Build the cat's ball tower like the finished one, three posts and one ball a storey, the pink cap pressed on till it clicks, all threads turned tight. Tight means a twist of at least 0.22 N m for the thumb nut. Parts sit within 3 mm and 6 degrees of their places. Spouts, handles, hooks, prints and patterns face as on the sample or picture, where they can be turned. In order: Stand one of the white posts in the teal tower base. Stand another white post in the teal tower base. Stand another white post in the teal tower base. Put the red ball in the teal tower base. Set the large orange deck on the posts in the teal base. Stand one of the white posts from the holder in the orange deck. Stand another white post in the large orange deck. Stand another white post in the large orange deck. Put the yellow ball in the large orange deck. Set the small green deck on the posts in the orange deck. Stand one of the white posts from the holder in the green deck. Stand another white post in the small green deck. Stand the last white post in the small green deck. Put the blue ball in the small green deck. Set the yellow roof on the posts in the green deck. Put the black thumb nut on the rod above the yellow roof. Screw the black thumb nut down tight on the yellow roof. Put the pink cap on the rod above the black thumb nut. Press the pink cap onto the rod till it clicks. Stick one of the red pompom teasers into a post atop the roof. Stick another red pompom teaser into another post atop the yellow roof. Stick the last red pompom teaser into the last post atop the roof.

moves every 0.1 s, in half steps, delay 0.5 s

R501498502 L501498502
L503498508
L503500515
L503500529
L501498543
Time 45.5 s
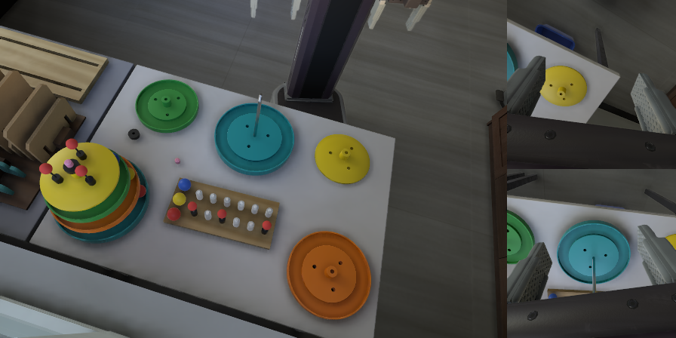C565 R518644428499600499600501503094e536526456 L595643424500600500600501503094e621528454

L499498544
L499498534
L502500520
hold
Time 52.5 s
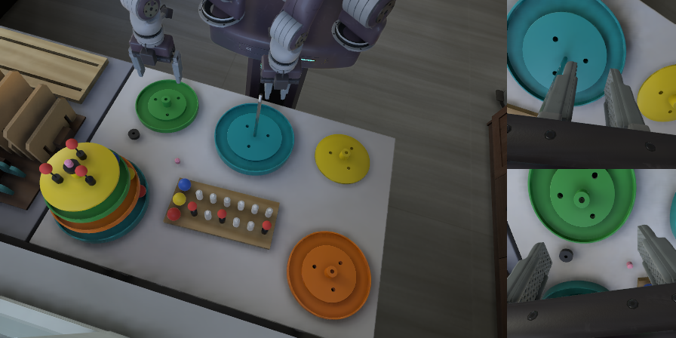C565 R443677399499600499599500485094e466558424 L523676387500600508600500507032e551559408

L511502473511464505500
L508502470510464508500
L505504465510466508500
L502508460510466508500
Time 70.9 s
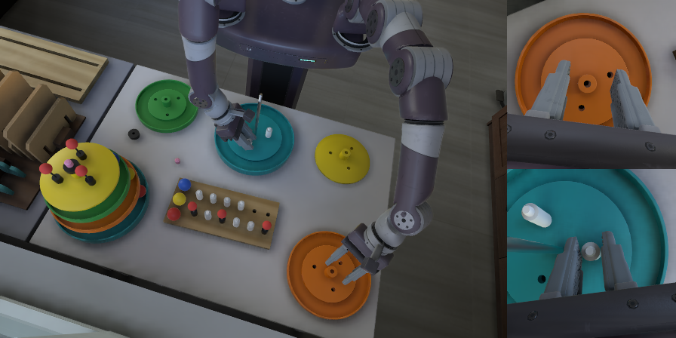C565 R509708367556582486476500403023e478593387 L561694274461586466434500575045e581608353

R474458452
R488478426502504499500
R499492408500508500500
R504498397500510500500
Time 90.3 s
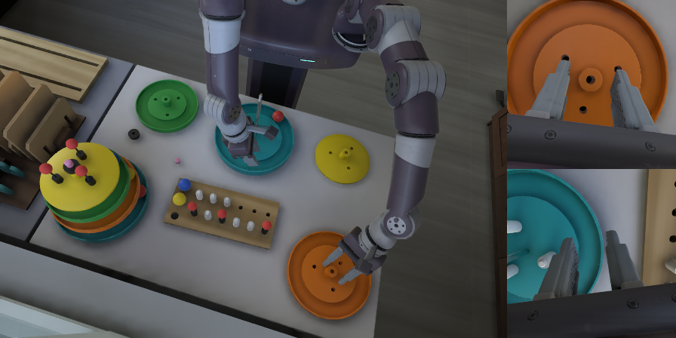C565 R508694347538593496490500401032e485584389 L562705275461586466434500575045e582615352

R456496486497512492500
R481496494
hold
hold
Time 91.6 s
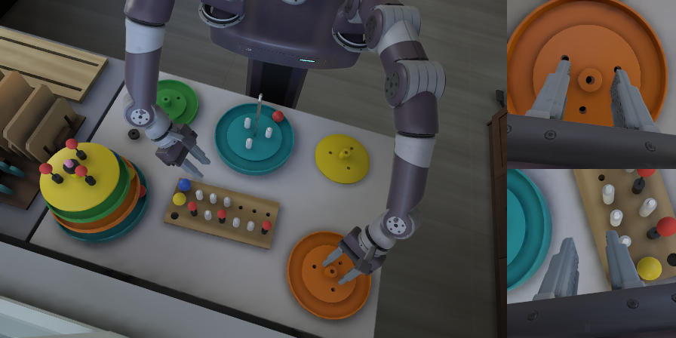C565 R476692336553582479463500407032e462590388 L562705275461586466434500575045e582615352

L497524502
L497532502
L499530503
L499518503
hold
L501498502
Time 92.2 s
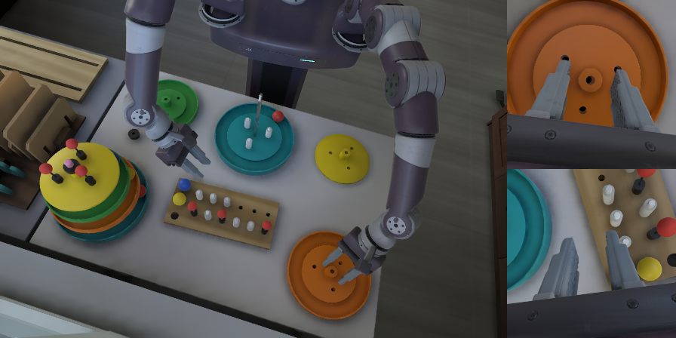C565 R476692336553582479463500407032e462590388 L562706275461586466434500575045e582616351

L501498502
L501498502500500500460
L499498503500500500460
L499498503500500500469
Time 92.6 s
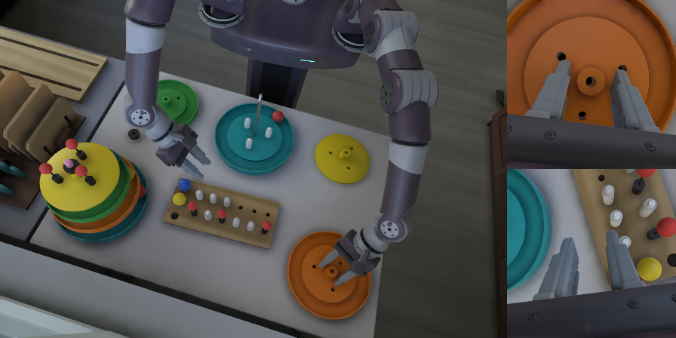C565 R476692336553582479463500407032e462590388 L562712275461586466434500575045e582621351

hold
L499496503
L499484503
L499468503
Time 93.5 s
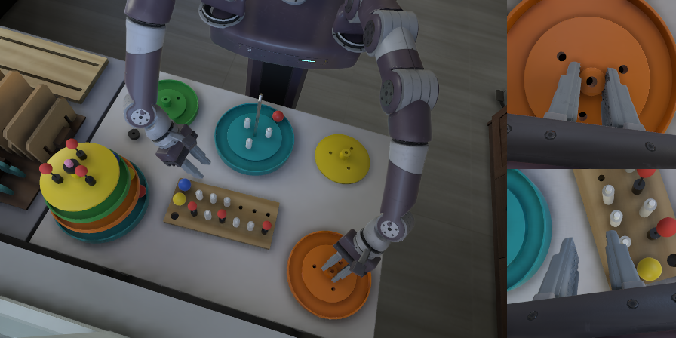C565 R476692336553582479463500407032e462590388 L562710275461586466434500575026e582620351

L458432587501514502500
R501498502 L458432587501516502500
L457432586500516500500
L457432586502516499500
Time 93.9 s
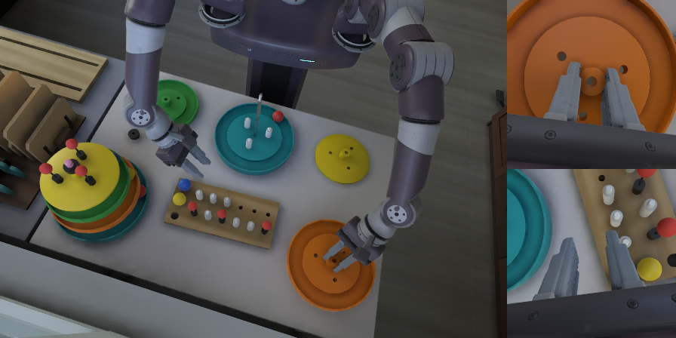C565 R476692336553582479463500407032e462590388 L559697281460586467437501577026e581606354

L457434586503514501500
L457434586501514502500
L460434586501516502500
L458434587501516502500
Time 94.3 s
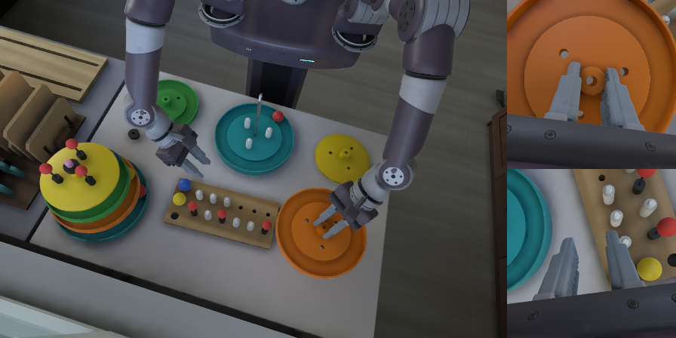C565 R476692336553582479463500407032e462590388 L550683299457585471445501583025e577587364

L458434587503516501500
L457440588502516499500
L456444591500516500500
L454450595501516502500
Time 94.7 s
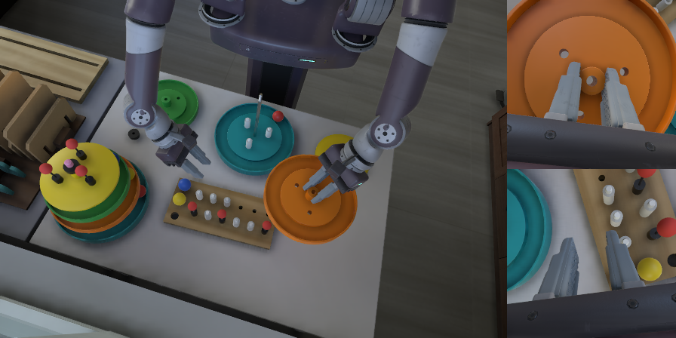C565 R476692336553582479463500407032e462590388 L541670316455586475453501588025e573572376

L453456598501518502500
L453464601501518502500
L453472601503518501500
L452480603503518501500
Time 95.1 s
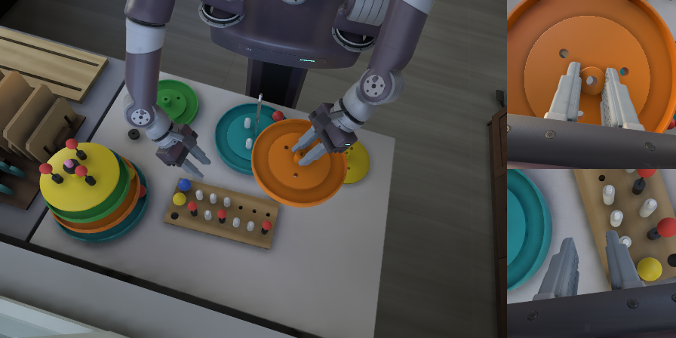C565 R476692336553582479463500407032e462590388 L533657333453586480463501593025e571561392

L453486601501518502500
L458498590501516502500
L468510573501514502500
L480520545
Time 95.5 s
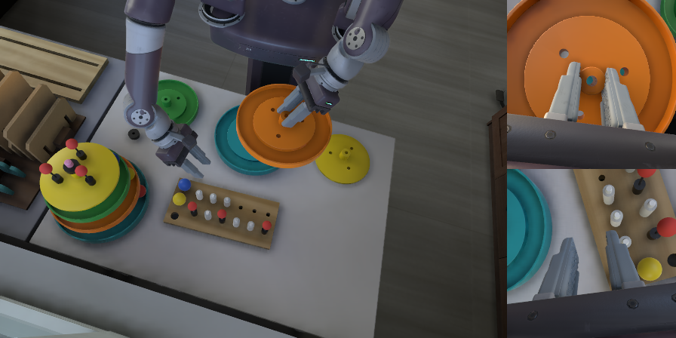C565 R476692336553582479463500407032e462590388 L523649353450586486474501596025e570554408

L492524523
L498516508
hold
hold
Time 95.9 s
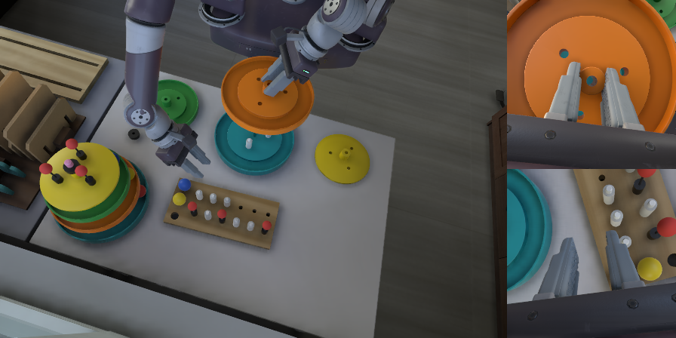C565 R476692336553582479463500407032e462590388 L513648372449586492485500599025e571551419

hold
hold
hold
L503498501
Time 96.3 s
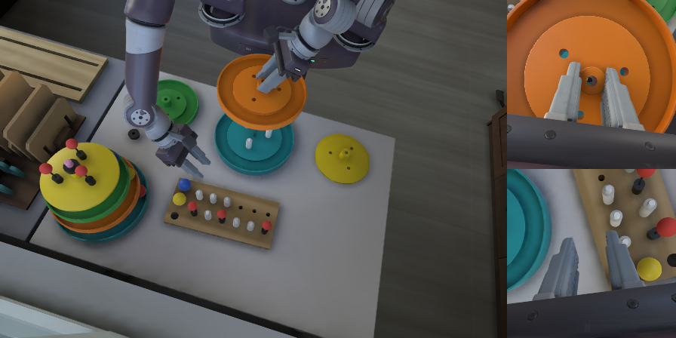C565 R476692336553582479463500407032e462590388 L511652376449586493487500599025e570552419

hold
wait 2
L501500502500496500500
L501504504500488500500
L499506506500486500500
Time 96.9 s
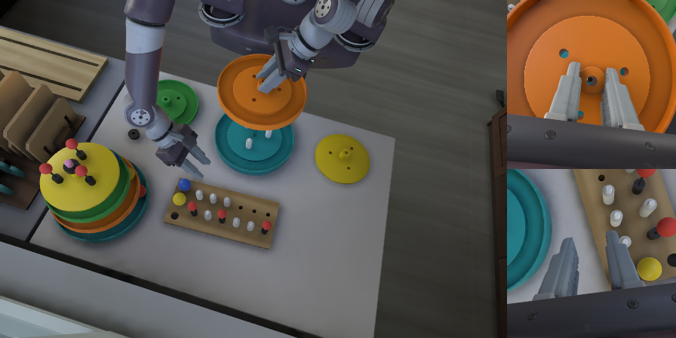C565 R476692336553582479463500407032e462590388 L512652376449586493487500599025e570552419

L499504506
L501506504
L501506502
L503508501
L503508501
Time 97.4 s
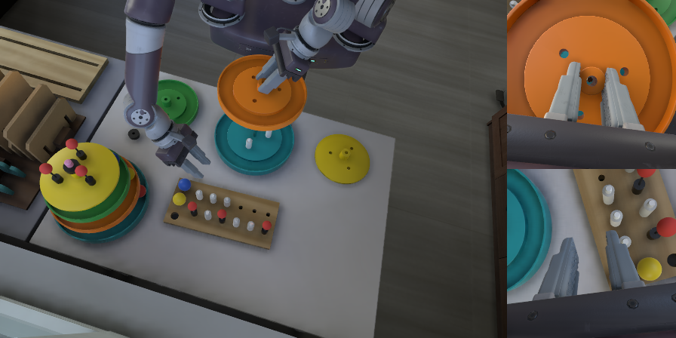C565 R476692336553582479463500407032e462590388 L511653376449586491482500598025e570552419

L501506502
hold
L502498503
hold
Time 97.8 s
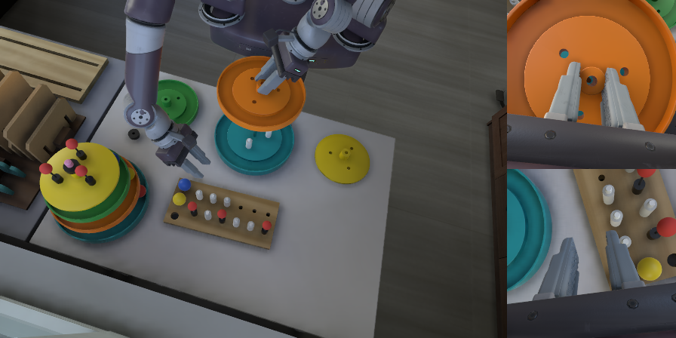C565 R476692336553582479463500407032e462590388 L511655377449586490480500598025e569553419

hold
hold
L501510502
L501524502
L501544502e477518470
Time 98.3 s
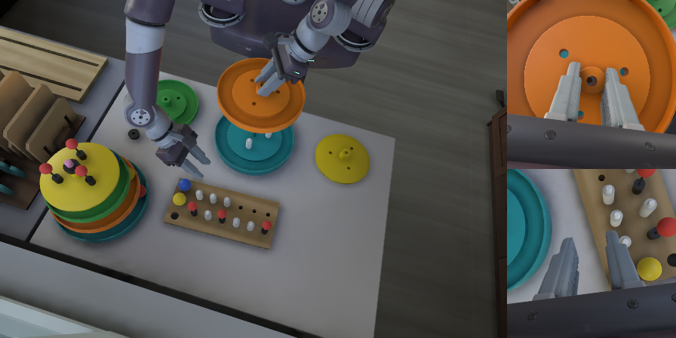C565 R476692336553582479463500407032e462590388 L511656377449586490480500598025e568553418

L503560501
L504574502
L504576502
L502574503
Re499500498 L504574502e477556470
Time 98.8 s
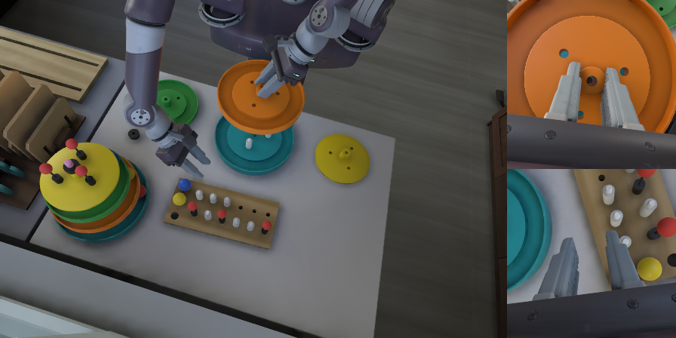C565 R476692336553582479463500407032e462590388 L511659377449586490480500598025e567555416

L504574502
L504570502498498501500
L501552502e482542478
Re498500497 L502534503e486528483
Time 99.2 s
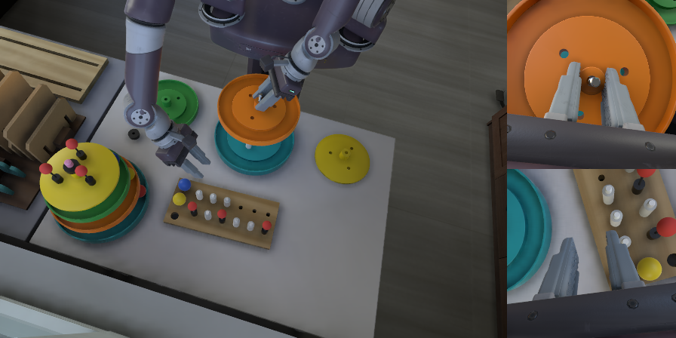C565 R476692336553582479463500407032e462590388 L511673377449586490480499598025e561563409

Re498500497 L501516502e494514492
hold
hold
hold
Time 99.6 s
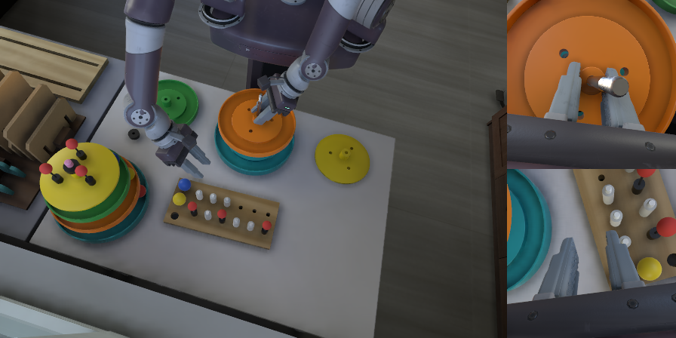C565 R476692336553582479463500407032e462590388 L511689377449586490480500598025e557576403

hold
L503502501
L503504501
L501504502
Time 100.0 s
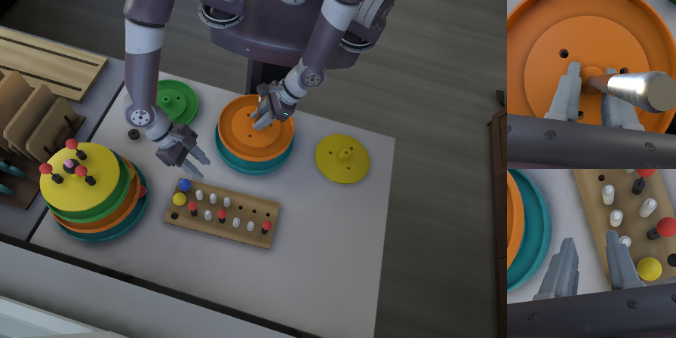C565 R476692336553582479463500407032e461590388 L511694377449586489479500598025e555579401

L501504502
L502506503
L502506503
L501506502
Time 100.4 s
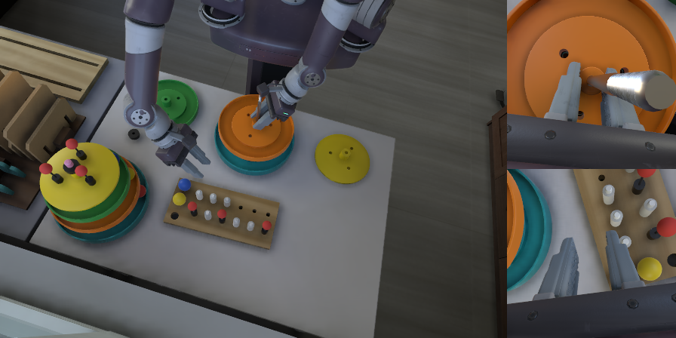C565 R476692336553582479463500407032e461590388 L511695377449586489480500598025e555580401

L503506501
L503504501
hold
hold
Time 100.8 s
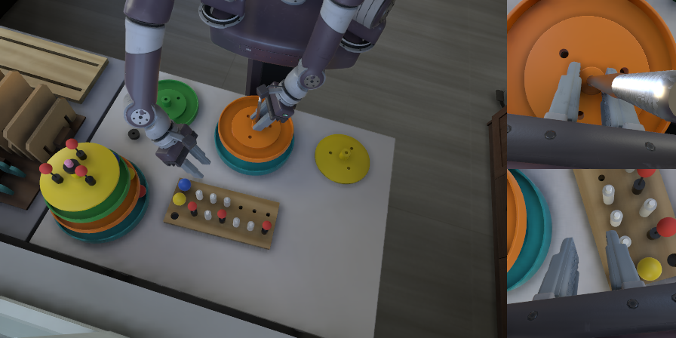C565 R476692336553582479463500407032e461590388 L511696377449586490479500598025e555581401

L503498501
hold
hold
hold
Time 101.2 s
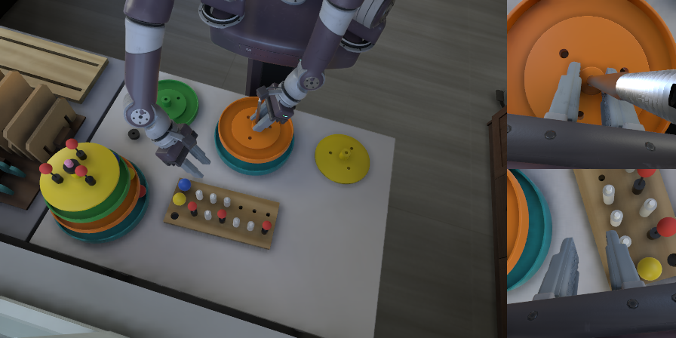C565 R476692336553582479463500407032e461590388 L511697377449586490479500598025e555582400

hold
hold
hold
hold
L501498502500500500515
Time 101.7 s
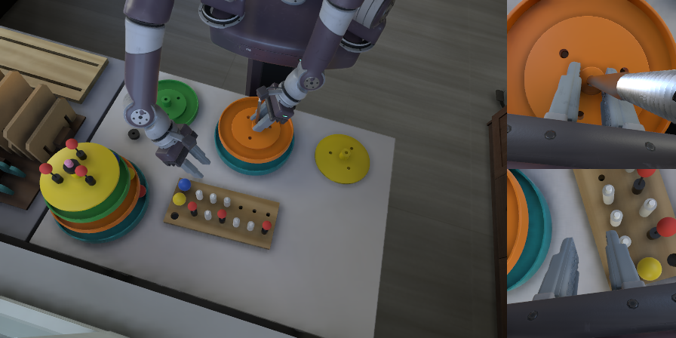C565 R476692336553582479463500407032e461590388 L511697377449586490479500598025e555582400

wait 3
L504498502
L515492504
L530482508
Re501500502 L550466512e531464510
L561454511
L554458497500502500500
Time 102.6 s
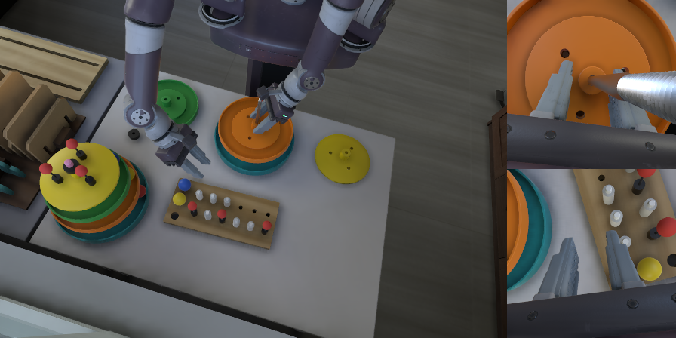C565 R476692336553582479463500407032e462590388 L511697377449586490479500598040e555582400

L535470476500504500491
L504488446500508500500
L480504422499510503500
L464512406499512503500
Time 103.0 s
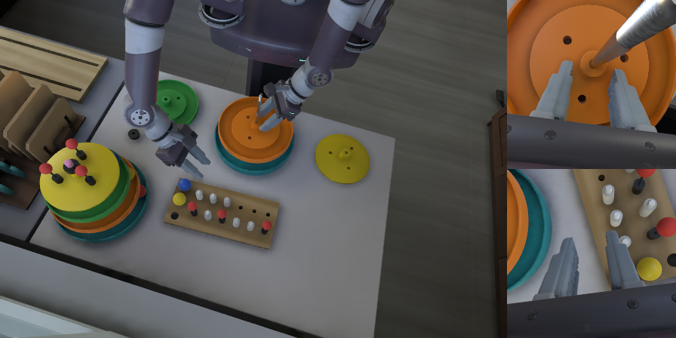C565 R476692336553582479463500407032e462590388 L517693378449586490479500598040e559578402

L459514402499512503500
L454514403498512504500
L448514404498512504500
L441512407498512504500
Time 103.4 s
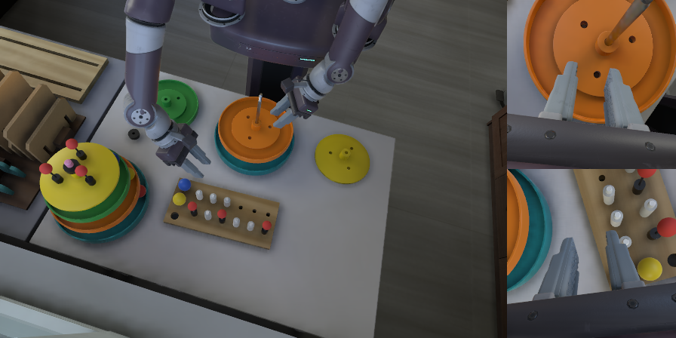C565 R476692336553582479463500407032e462590388 L524687373449585491482500598031e564572398

L436512411498512504500
L431512414498512504500
L430516420498512504500
L437524430498510504500
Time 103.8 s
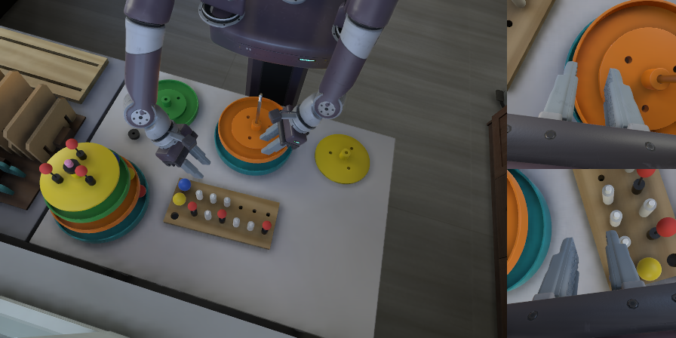C565 R476692336553582479463500407032e462590388 L516690353446584496491499600031e559579382

L449530443498508504500
L469532466
L487528485
R502498503 L496514498
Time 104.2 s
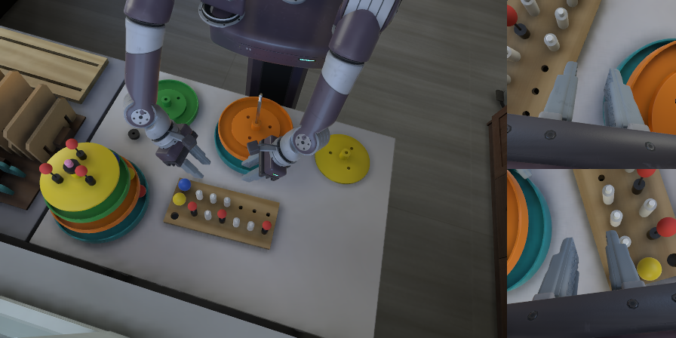C565 R476692336553582479463500407032e462590388 L503694334444583501501499600031e552589371

hold
L501498502
hold
hold
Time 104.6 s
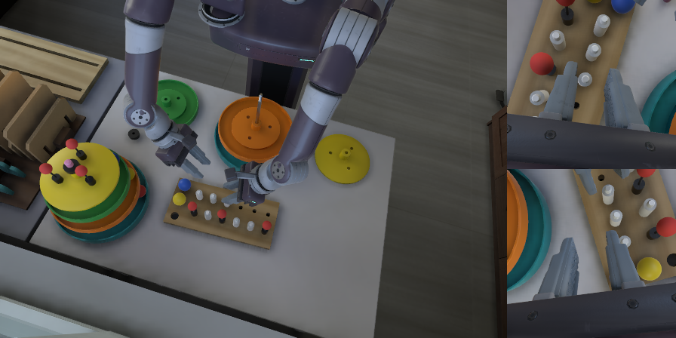C565 R476692336553582479463500407032e462590388 L492700322443582504507499600031e547603364

hold
L501506502
L501514502
L501528502
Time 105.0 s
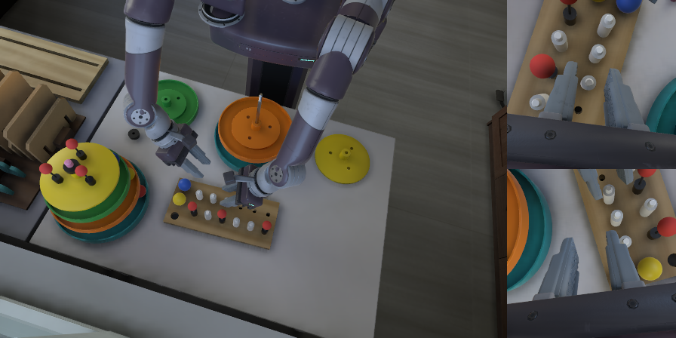C565 R476692336553582479463500407032e462590388 L492702322443582504507500600031e546605363

L501538502
L501534502
L502522503
L502510503
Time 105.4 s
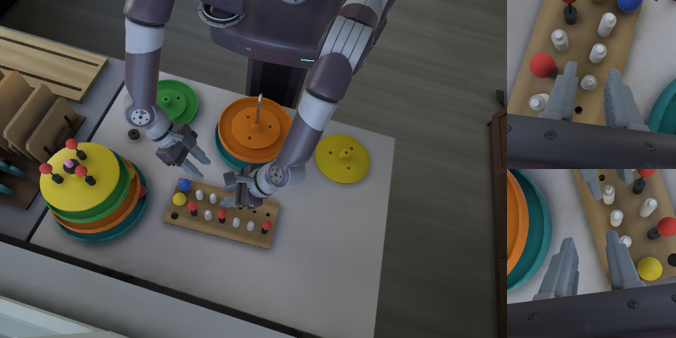C565 R476692336553582479463500407032e462590388 L492703322443582504507500600031e546605363

L502504503
L501500502
hold
L501498502500500500477
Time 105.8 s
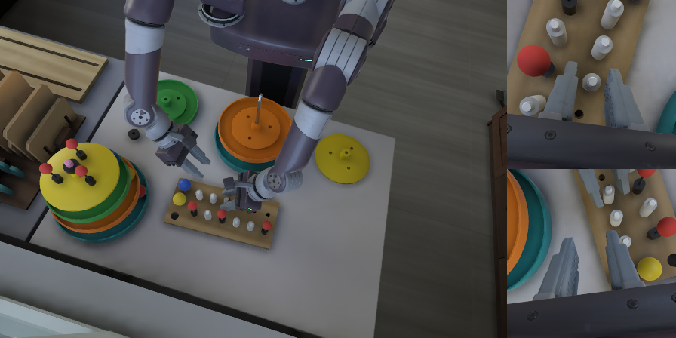C565 R476692336553582479463500407032e462590388 L492710321443582504507500600031e545611362

hold
hold
hold
L501490502
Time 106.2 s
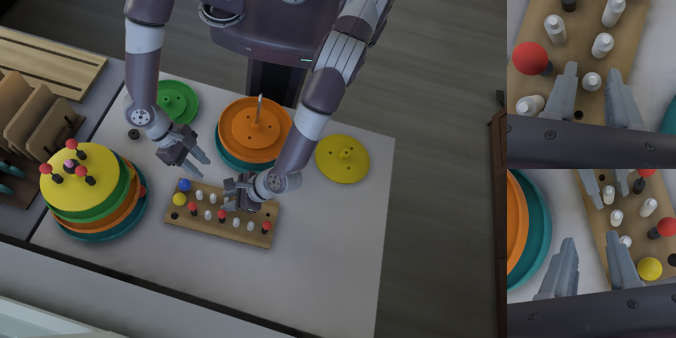C565 R476692336553582479463500407032e462590388 L492712322443582504506500600031e545612361

L501478502
L503456505
L506430508
L517424525
L534436552
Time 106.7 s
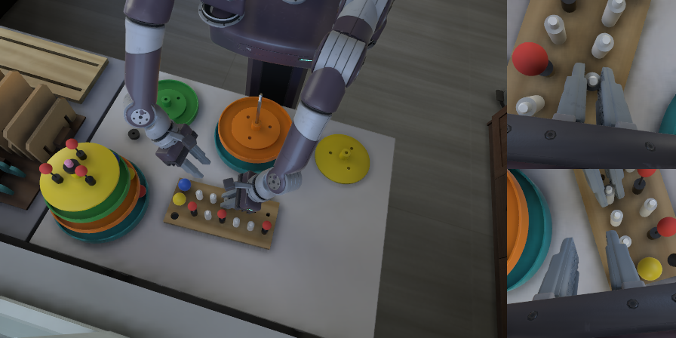C565 R476692336553582479463500407032e462590388 L492711322443582504506500600016e545612361

L548452576
L557464589
L560472594503502501500
L560474597
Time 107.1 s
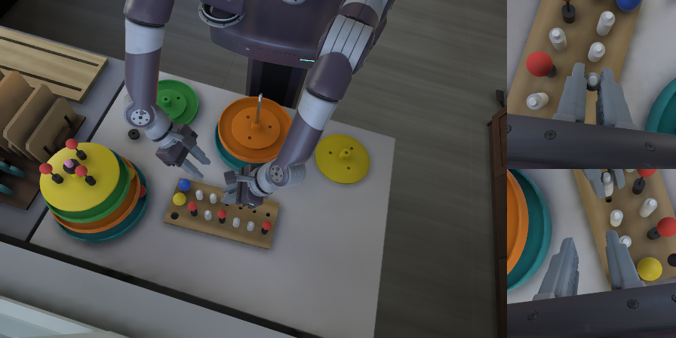C565 R476692336553582479463500407032e462590388 L492701322443582503506501600016e546605363

L560474597
L561476599
L561476599
L562474596
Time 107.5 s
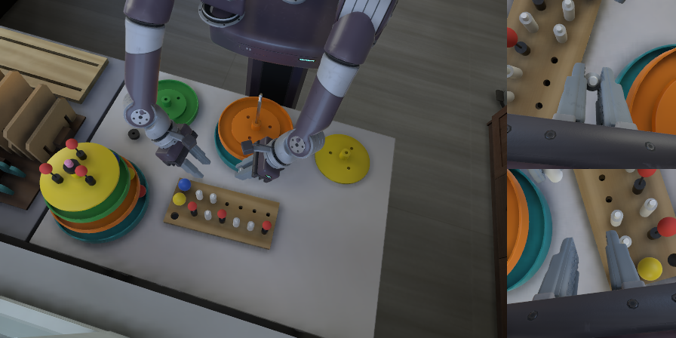C565 R476692336553582479463500407032e462590388 L502692338443582503506501600016e551589371

L555480591
L544490581
L524510563
L499534537
